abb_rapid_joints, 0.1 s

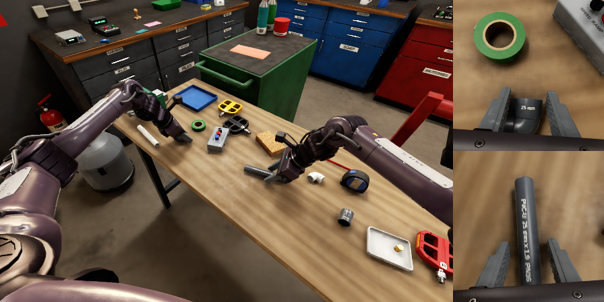R joints 73 19 -81 66 -64 6 -135, 572 31 840, 1 51 -86, 100 -3 0, 44. L joints 54 52 -46 59 -66 -4 -134, 644 387 839, 41 -31 -86, -59 -81 1, 41. Torso joints 692. Base. Head 20 47. Camera 132 30 1403, 64 23 -73, 34 -94 0
T_ROB_R: MoveAbsJ [73.2,19.0,-81.4,66.2,-63.8,6.1,-135.0], vmax, fine, tool0;
T_ROB_R: g_MoveTo 43.9;
T_ROB_L: MoveAbsJ [54.1,52.1,-46.1,59.0,-66.3,-4.5,-133.8], vmax, fine, tool0;
T_ROB_L: g_MoveTo 41.1;
Set_torso [692.2];
Set_base [0.0,0.0,0.0];
Set_head [19.9,46.9];

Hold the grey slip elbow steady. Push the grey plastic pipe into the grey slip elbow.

T_ROB_R: MoveAbsJ [73.3,19.1,-81.3,66.3,-63.9,6.1,-134.9], vmax, fine, tool0;
T_ROB_R: g_MoveTo 3.9;
T_ROB_L: MoveAbsJ [54.2,52.1,-46.1,59.0,-66.5,-4.5,-133.7], vmax, fine, tool0;
T_ROB_L: g_MoveTo 1.1;
Set_base [0.1,0.0,0.0];
